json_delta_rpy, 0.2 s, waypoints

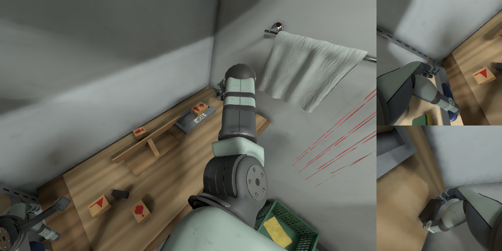R 311 -818 898, -18 -35 -92, 89 -45 0, 54, tips 13 5 105, 20 71 105, 5 71 105, -8 34 55. L 411 60 1057, -1 0 -100, -100 -1 1, 81, tips 13 10 103, 18 -89 104, 3 -89 105, -11 -90 102. Base. Head -59 49. Camera 94 -70 1466, 34 -56 -75, -85 -52 0

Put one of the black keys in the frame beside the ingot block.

{"right": {"position": {"x": 0.2, "y": 0.3, "z": 0.5}, "grip": 0.44, "thumb": {"thumb_x": 2.0, "thumb_y": 28.0, "thumb_z": -4.0}, "index": {"index_x": -1.0, "index_y": -12.0, "index_z": -1.0}, "middle": {"middle_x": 0.0, "middle_y": -14.0, "middle_z": -3.0}, "ring": {"ring_x": 0.0, "ring_y": 0.0, "ring_z": -2.9}}, "left": {"position": {"x": -0.1, "y": 0.4, "z": 0.1}, "rotation": {"roll": 0.0, "pitch": 0.1, "yaw": 0.6}}, "base": {"forward": 0.0, "left": 0.1, "turn_left": 0.0}, "head": {"pan": 0.2, "tilt": 0.0}}
